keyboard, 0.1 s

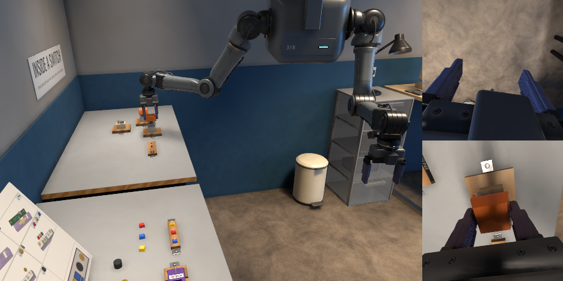R -339 545 1644, 0 100 0, 98 0 21, 54. L 574 554 951, 0 100 0, -100 0 6, 94. Base. Camera 643, -1 39 92, 100 2 0

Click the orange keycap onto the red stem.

R> f3 s1 x9
